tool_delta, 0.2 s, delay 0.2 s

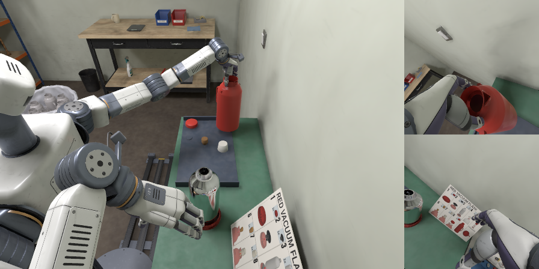R -76 464 254, 0 100 0, 100 0 5, 96, tips 15 -12 123, 21 106 124, 4 106 125, -13 107 122, -28 104 102. L 135 571 1083, 0 100 -1, -56 -1 -83, 71, tips 16 -6 125, 23 -92 128, 6 -90 125, -10 -41 58, -21 -41 52. Base. Camera 1716, -1 65 76, 100 2 0

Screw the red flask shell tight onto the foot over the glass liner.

R500499499 L532581447500500526485t500467495i499509501m500522496r499499499l500500500 B500500500
